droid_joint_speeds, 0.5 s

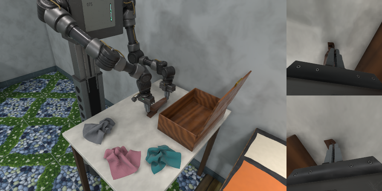R joints 62 -12 -115 52 -50 -15 65, 481 71 41, 11 12 -99, -99 1 -11, 5. L joints 9 1 8 84 -25 -89 -72, 483 279 41, 8 0 -100, 100 0 8, 4. Torso joints 944. Base. Camera 1098 -664 822, -55 61 -57, 72 69 4

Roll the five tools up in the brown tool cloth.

[-0.05, 0.01, 0.00, 0.02, 0.01, -0.02, 0.01, 0.94, -0.04, -0.01, 0.02, -0.01, -0.02, -0.02, -0.02, 1.00, 0.000, 0.000, 0.000, 0.000]
